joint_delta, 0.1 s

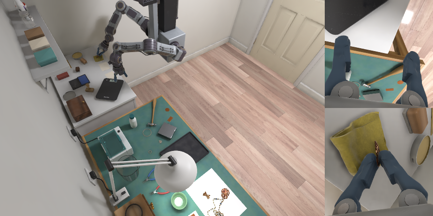R joints 143 58 5 111 16 22 -138, 462 -396 104, 71 -10 -70, 69 -9 72, 1. L joints 126 0 49 66 68 -49 -118, 462 91 205, 0 -1 -100, -100 0 0, 72. Torso joints 487. Base. Camera 757 1095 1182, -33 -50 -81, -83 56 -1

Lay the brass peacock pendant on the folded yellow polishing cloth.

R481500503495486508496499
